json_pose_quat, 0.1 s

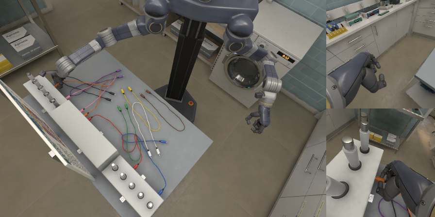R 429 -686 44, 33 -8 -94, -58 -81 -13, 1, tips 16 35 105, 19 57 107, 7 45 63, -10 43 57, -22 42 51. L 443 399 131, 24 -35 -91, -82 -57 0, 9, tips 17 -30 106, 18 -65 108, 7 -43 74, -10 -40 66, -21 -39 60. Base. Camera 920 -46 982, -48 -2 -88, -22 97 10
{"right": {"position": [0.429, -0.686, 0.044], "rotation": [0.013, -0.934, 0.312, -0.173], "gripper": 0.001, "thumb": [0.016, 0.035, 0.105], "index": [0.019, 0.057, 0.107], "middle": [0.007, 0.045, 0.063], "ring": [-0.010, 0.043, 0.057], "little": [-0.022, 0.042, 0.051]}, "left": {"position": [0.443, 0.399, 0.131], "rotation": [0.101, 0.866, -0.450, 0.193], "gripper": 0.009, "thumb": [0.017, -0.030, 0.106], "index": [0.018, -0.065, 0.108], "middle": [0.007, -0.043, 0.074], "ring": [-0.010, -0.040, 0.066], "little": [-0.021, -0.039, 0.060]}, "base": [0.000, 0.000, 0.000]}

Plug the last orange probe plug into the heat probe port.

{"right": {"position": [0.436, -0.690, 0.046], "rotation": [0.010, -0.926, 0.332, -0.178], "gripper": 0.000, "thumb": [0.020, 0.054, 0.094], "index": [0.023, 0.037, 0.093], "ring": [-0.010, 0.044, 0.055], "little": [-0.021, 0.042, 0.051]}, "left": {"rotation": [0.101, 0.866, -0.450, 0.192], "index": [0.017, -0.064, 0.108]}}
